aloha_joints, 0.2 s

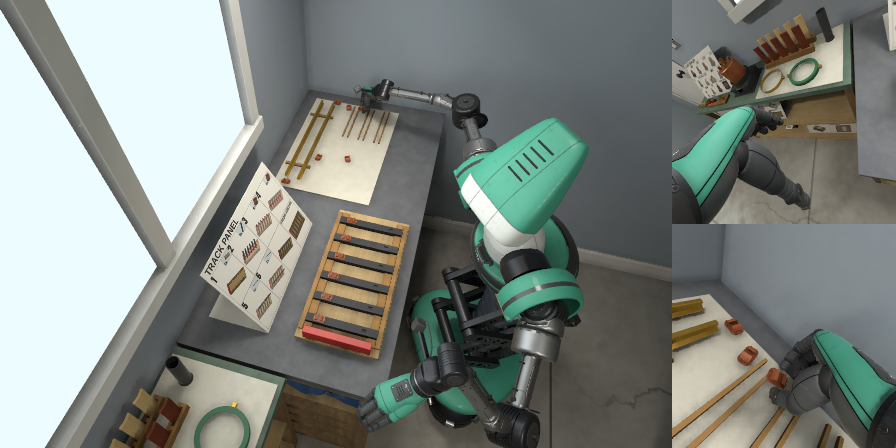R joints 85 103 -84 64 64 -46 73, 337 -870 827, 22 -13 -97, -3 -99 12, 15, tips 15 25 124, 15 68 125, 6 43 74, -10 40 66, -21 39 60. L joints 65 56 -2 111 56 -113 25, 515 386 1026, 1 -1 -100, -99 -17 -1, 96, tips 15 12 123, 21 -106 124, 4 -106 125, -13 -107 122, -28 -104 102. Torso joints 135. Base. Camera 662 646 2046, -8 -60 -80, -99 14 0
[1.131, 0.977, -0.027, 1.934, 0.969, -1.974, 0.441, 1.00, 0.015, 0.012, 0.123, 0.021, -0.106, 0.124, 0.004, -0.106, 0.125, -0.013, -0.107, 0.122, -0.028, -0.104, 0.102, 1.487, 1.803, -1.467, 1.120, 1.117, -0.808, 1.276, 0.16, 0.015, 0.025, 0.124, 0.015, 0.068, 0.125, 0.006, 0.043, 0.074, -0.010, 0.040, 0.066, -0.021, 0.039, 0.060, 0.135, 0.000, 0.000, 0.000]

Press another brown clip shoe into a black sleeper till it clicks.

[1.130, 0.977, -0.027, 1.934, 0.969, -1.974, 0.441, 1.00, 0.015, 0.012, 0.123, 0.021, -0.106, 0.124, 0.004, -0.106, 0.125, -0.013, -0.107, 0.122, -0.028, -0.104, 0.102, 1.486, 1.802, -1.467, 1.117, 1.117, -0.807, 1.275, 0.15, 0.015, 0.028, 0.124, 0.015, 0.066, 0.125, 0.006, 0.043, 0.074, -0.010, 0.041, 0.066, -0.021, 0.039, 0.059, 0.135, 0.000, 0.000, 0.000]
